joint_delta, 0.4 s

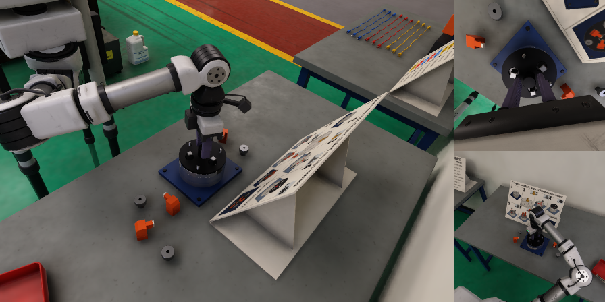R joints 36 109 -73 98 -68 103 4, 694 140 945, 0 0 -100, 90 -44 0, 34. Torso joints 466. Base. Camera 1065 -232 1467, -44 55 -71, 70 70 12

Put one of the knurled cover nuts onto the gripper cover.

R486520518466516525472500 B500500500
